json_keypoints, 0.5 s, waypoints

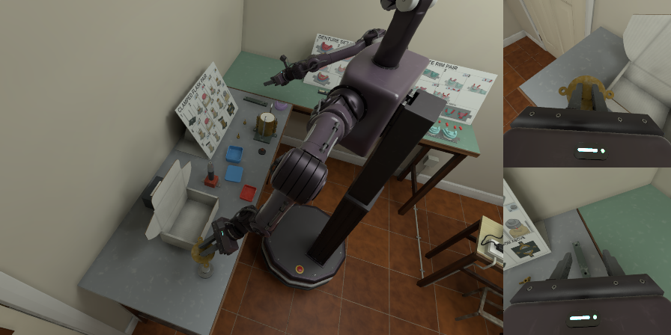R 619 -281 158, 76 4 -64, 5 -100 0, 59. L 201 631 142, 40 65 -64, 85 -52 0, 17. Base. Camera -90 845 1039, 35 -52 -78, -77 -64 8
{"right": {"points": [527.5, -285.9, 235.3, 617.0, -241.9, 157.9, 621.2, -320.4, 158.0]}, "left": {"points": [153.0, 552.5, 219.0, 216.5, 621.2, 141.7, 184.5, 640.7, 141.7]}, "base": [0.0, 0.0, 0.000]}

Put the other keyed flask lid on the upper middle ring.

{"right": {"points": [527.1, -286.0, 235.4, 616.6, -242.0, 157.9, 620.8, -320.4, 158.0]}, "left": {"points": [151.2, 495.4, 244.3, 239.1, 525.3, 167.5, 230.6, 543.4, 167.4]}}
